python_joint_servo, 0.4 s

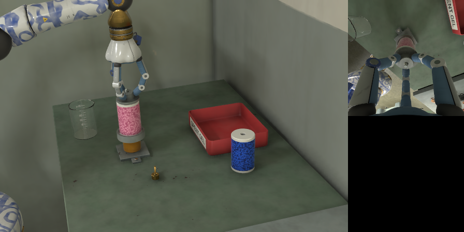R joints 108 -56 93 66 57 101 56, 492 305 186, 0 -1 -100, 61 -79 0, 29, tips 0 -22 146, 20 11 146, -20 11 146. Torso joints 462. Camera 600 -927 706, 1 90 -44, 100 -4 -5
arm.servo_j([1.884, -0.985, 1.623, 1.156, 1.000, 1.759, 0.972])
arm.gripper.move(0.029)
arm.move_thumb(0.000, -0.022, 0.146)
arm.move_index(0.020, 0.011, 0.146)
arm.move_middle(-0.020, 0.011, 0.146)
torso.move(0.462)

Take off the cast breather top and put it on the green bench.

arm.servo_j([1.918, -0.959, 1.619, 1.073, 0.992, 1.818, 1.006])
arm.gripper.move(0.013)
arm.move_thumb(0.000, -0.012, 0.142)
arm.move_index(0.008, 0.005, 0.141)
arm.move_middle(-0.008, 0.004, 0.140)
